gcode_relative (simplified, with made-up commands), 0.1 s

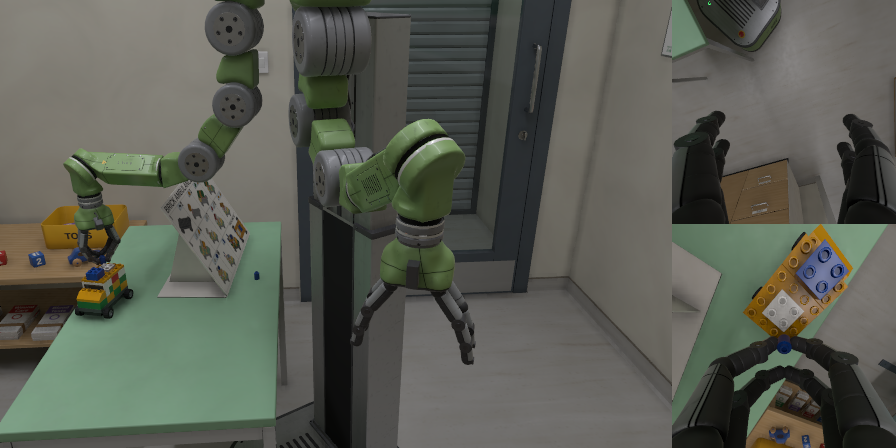R 407 -450 833, -1 -2 -100, 100 1 -1, 10, tips 19 -12 146, 18 13 146, -18 5 143, -18 -5 144. L 178 555 1066, 0 0 -100, -65 76 0, 126, tips 18 74 147, 18 -74 147, -18 -74 147, -18 74 147. Base. Camera 611 1027 1507, -50 -77 -40, -84 55 0

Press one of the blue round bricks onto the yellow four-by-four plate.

T1 G91 G1 X0.0 Y-0.4 Z-0.2 A0.7 B-0.3 C0.0 S0.0
